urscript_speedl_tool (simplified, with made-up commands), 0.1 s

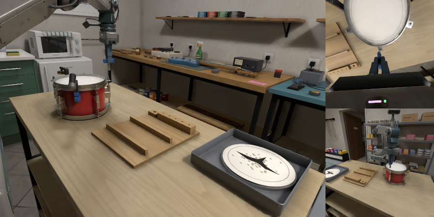R -237 150 931, 0 100 0, -51 0 86, 8. Base. Camera 381, 2 37 93, 100 -6 0

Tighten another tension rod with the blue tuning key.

speedl(in_tool([0.010, 0.011, 0.040, 0.00, 0.00, -0.04]), a=5)
rq_move(255)
set_base([0.000, 0.000, 0.00])
